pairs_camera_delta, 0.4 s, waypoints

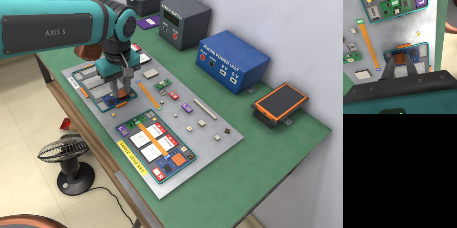R -149 -69 741, -8 66 75, -78 43 -46, 28. Camera 561, 8 -65 -75

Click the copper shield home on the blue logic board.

position x=-1 y=+4 z=+5 rotation rx=+0.1 ry=-0.1 rz=+0.1 grip=-3
